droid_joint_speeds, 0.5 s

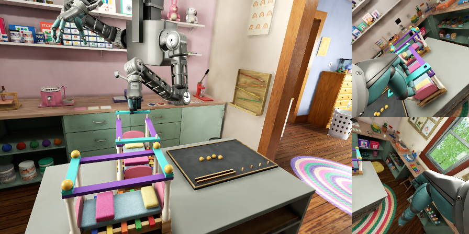R joints 112 15 -91 92 -104 85 -102, 544 49 517, 0 0 -100, 100 0 0, 96, tips 15 -12 123, 21 106 124, 4 106 125, -13 107 122. L joints 2 15 -6 126 -17 -103 49, 462 324 231, 2 3 -100, -68 -73 -4, 8, tips 18 -31 107, 18 -62 108, 6 -45 63, -11 -43 56. Torso joints 604. Base. Camera 1006 909 507, -79 -51 -34, -56 82 6

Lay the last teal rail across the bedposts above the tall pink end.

[0.00, 0.00, 0.00, 0.00, 0.00, 0.00, 0.00, 0.00, 0.000, 0.000, 0.000, 0.000, 0.000, 0.000, 0.000, 0.000, 0.000, 0.000, 0.000, 0.000, -0.01, -0.01, -0.01, -0.02, -0.02, 0.01, 0.02, 1.00, 0.000, 0.000, 0.000, 0.000, 0.000, 0.000, 0.000, 0.000, 0.000, 0.000, 0.000, 0.000, 0.000, 0.000, 0.000, 0.000]
